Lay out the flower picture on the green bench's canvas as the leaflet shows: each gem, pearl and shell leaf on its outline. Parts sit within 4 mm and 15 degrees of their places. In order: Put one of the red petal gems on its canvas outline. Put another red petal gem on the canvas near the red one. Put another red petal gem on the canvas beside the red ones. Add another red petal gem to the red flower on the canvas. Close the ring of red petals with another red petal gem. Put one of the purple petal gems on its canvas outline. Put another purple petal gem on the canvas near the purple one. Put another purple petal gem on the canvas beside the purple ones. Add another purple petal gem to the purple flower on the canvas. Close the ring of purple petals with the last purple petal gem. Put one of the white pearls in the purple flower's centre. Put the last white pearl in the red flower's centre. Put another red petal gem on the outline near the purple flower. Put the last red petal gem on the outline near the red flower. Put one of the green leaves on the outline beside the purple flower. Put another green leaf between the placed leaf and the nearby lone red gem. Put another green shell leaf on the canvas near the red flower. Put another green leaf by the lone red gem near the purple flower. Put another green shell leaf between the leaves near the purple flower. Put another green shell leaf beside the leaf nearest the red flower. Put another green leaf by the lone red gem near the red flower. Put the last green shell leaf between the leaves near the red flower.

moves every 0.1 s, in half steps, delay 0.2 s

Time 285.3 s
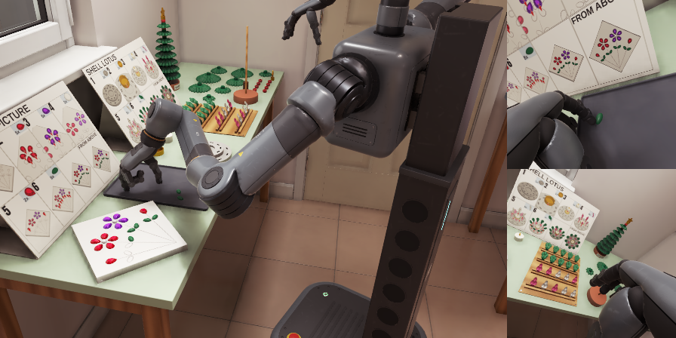C530 R541591616499600500417500556096t517487622i529606623m506607625r482607621e650544593 L426669510515599505594484529049t517499623i528409625m506456575r487460567e486623435

L516500505
L514500504
L511500502
Le497494498
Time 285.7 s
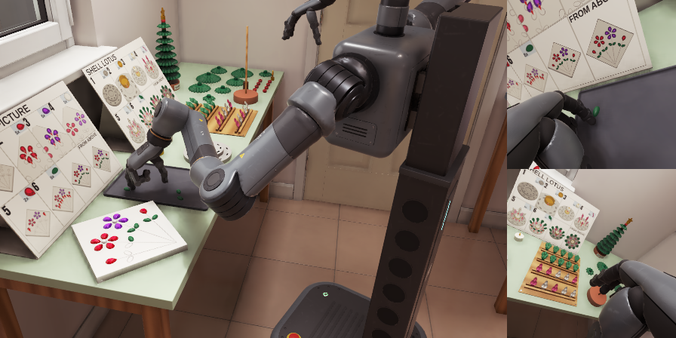C530 R541591616499600500417500556096t517487622i529606623m506607625r482607621e650544593 L429669511515599505594484529049t517499623i528409625m506456575r487460567e487624435

hold
L498494499
L498486499
L500476500
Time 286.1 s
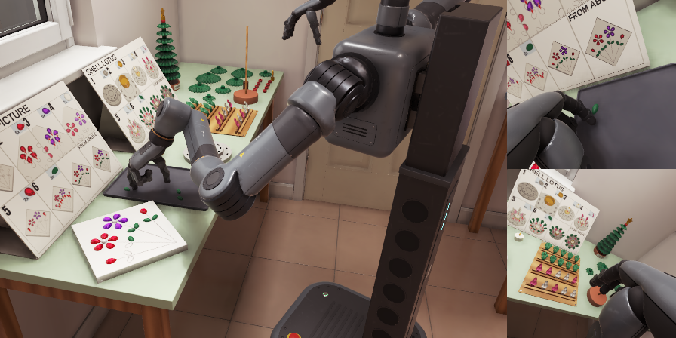C530 R541591616499600500417500556096t517487622i529606623m506607625r482607621e650544593 L430669512515599505594484529049t517499623i528409625m506456575r487460567e487624435

L502470501
L500478500
hold
hold
